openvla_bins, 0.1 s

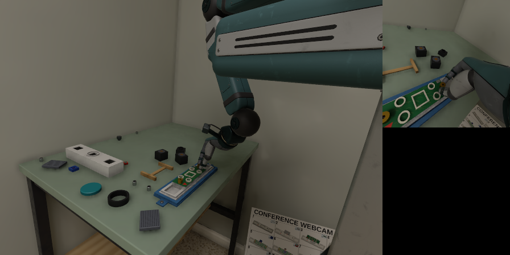R 32 127 666, -46 86 23, -3 -27 96, 4, tips 13 34 123, 16 61 124, 7 44 65. Base. Camera 1133, 8 -96 -26

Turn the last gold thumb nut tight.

127 128 128 140 102 96 8 128 128 128 128 128 128 128 128 128 128 128 128
